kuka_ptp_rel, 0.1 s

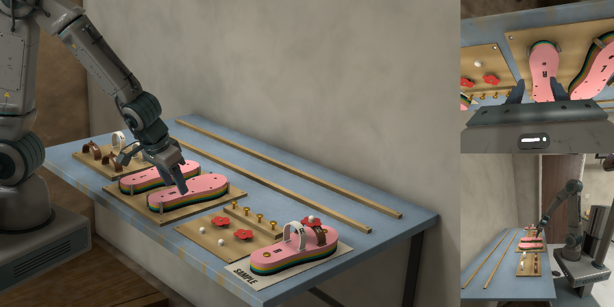R joints 63 3 4 138 39 27 -78, 304 -285 69, 39 -10 -91, 24 97 0, 53. Torso joints 393. Base. Camera -775 -1236 719, 75 55 -37, 60 -80 3

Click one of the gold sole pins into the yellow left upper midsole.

PTP_REL {A1 -2.34, A2 2.82, A3 -0.91, A4 -5.05, A5 -7.70, A6 3.27, A7 8.25}
GRIP(29.7)
